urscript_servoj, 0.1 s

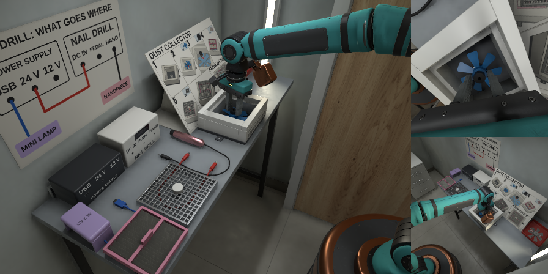R joints 24 8 101 0 71 100, 669 -274 56, 0 1 -100, 83 -56 -1, 35. Camera 564 585 621, 18 -76 -63, -97 -23 -1
servoj([0.4247, 0.1471, 1.7608, 0.0056, 1.2344, 1.7409])
rq_move(174)

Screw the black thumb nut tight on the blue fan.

servoj([0.4225, 0.1461, 1.7620, 0.0007, 1.2319, 1.1256])
